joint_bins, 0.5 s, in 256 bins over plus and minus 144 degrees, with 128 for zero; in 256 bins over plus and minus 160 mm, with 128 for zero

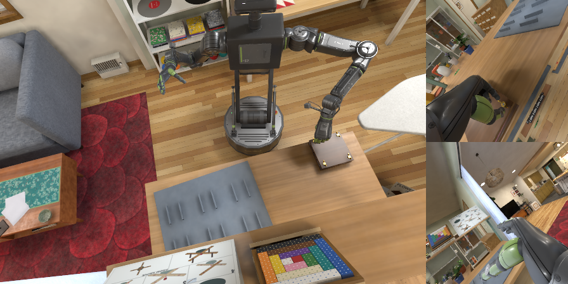R joints -24 27 72 143 86 -49 58, 316 -397 1211, 79 61 -8, 60 -73 32, 96, tips 15 -12 123, 21 106 124, 4 106 125, -13 107 122, -28 104 102. L joints 84 75 -97 113 62 -47 37, 478 324 932, 0 0 -100, -98 20 0, 9, tips 15 -30 124, 15 -64 126, 7 -43 73, -10 -39 65, -22 -39 59. Torso joints 441. Base. Camera 1061 -10 2226, -39 -15 -91, -7 99 -14

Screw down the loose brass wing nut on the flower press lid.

128 128 128 128 128 128 128 255 128 128 128 128 128 128 128 128 128 128 128 128 128 128 128 126 116 131 129 115 92 182 24 128 128 128 128 128 128 128 128 128 128 127 129 128 128 128 129 128 128 128
